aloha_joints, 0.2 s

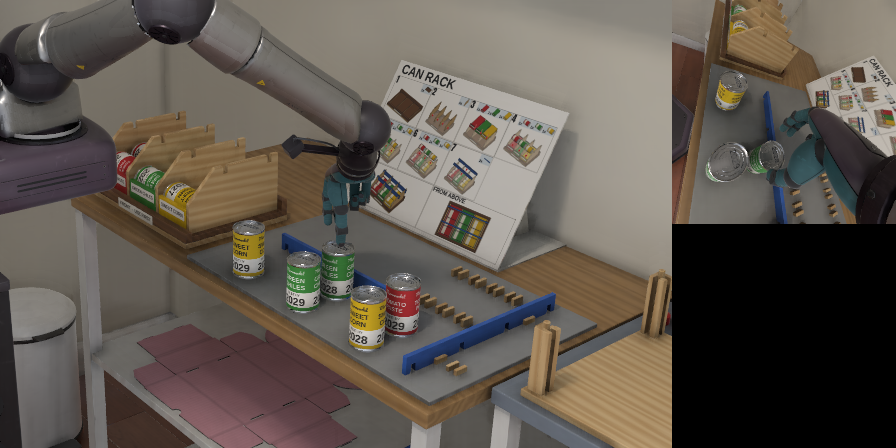R joints 81 66 51 89 -13 51 -99, 438 -261 947, 0 1 -100, 51 86 0, 64, tips 15 7 124, 24 86 125, 7 86 125, -10 40 66, -21 39 59. Torso joints 795. Base. Camera -618 -1530 1662, 59 71 -39, 78 -63 4
[1.415, 1.148, 0.887, 1.562, -0.222, 0.894, -1.722, 0.67, 0.015, 0.007, 0.124, 0.024, 0.086, 0.125, 0.007, 0.086, 0.125, -0.010, 0.040, 0.066, -0.021, 0.039, 0.059, 0.795, 0.000, 0.000, 0.000]

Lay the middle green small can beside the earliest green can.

[1.410, 1.165, 0.879, 1.542, -0.230, 0.895, -1.733, 0.66, 0.015, 0.007, 0.124, 0.024, 0.086, 0.125, 0.007, 0.086, 0.125, -0.010, 0.040, 0.065, -0.021, 0.040, 0.059, 0.795, 0.000, 0.000, 0.000]
